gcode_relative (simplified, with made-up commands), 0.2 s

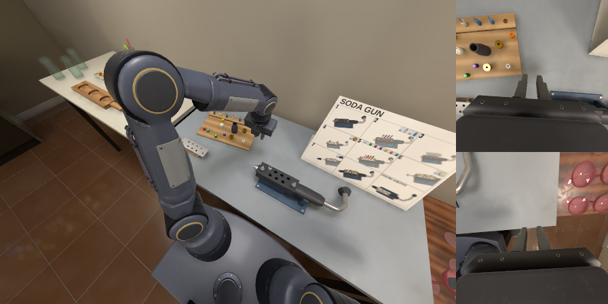R 267 -420 182, 0 0 -100, -1 -100 0, 20. L 473 160 132, 29 0 -96, 0 -100 0, 19. Base. Head 33 54. Camera 33 38 619, 49 31 -81, 54 -84 0

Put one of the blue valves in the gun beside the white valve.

T1 G91 G1 X0.3 Y0.3 Z0.1
T2 G91 G1 X34.0 Y33.3 Z-6.7
